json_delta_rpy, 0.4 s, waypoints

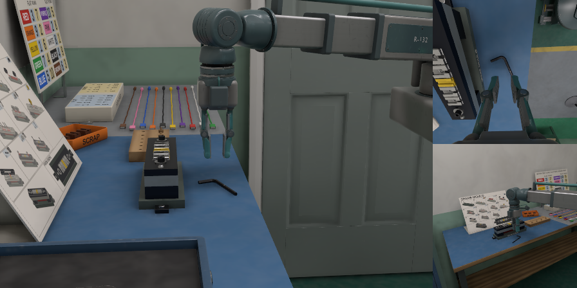R 654 310 926, 1 0 -100, -100 0 -1, 23. Base. Camera 743 1370 1217, -8 -96 -25, -100 8 0

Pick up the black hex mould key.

{"arm": {"position": {"x": -15.8, "y": 12.7, "z": -24.2}, "rotation": {"roll": -0.1, "pitch": 0.1, "yaw": 19.8}}}
